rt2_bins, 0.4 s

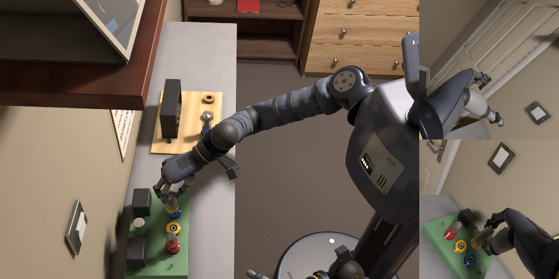R 625 -162 197, 30 1 -95, 95 6 30, 23, tips 15 28 124, 24 67 125, 6 66 125, -10 42 56, -22 42 51. L 575 202 314, 84 -53 -2, -53 -84 -13, 96, tips 15 12 123, 21 -106 124, 4 -106 125, -13 -107 122, -28 -104 102. Camera 760 470 1156, -24 -61 -75, -94 35 0

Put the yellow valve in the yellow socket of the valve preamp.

0 132 143 112 129 128 132 232 128 128 128 128 128 128 128 128 128 128 128 128 128 128 128 128 128 128 128 128 128 0 128 128 128 128 128 128 128 128 128 128 128 128 128 128 128
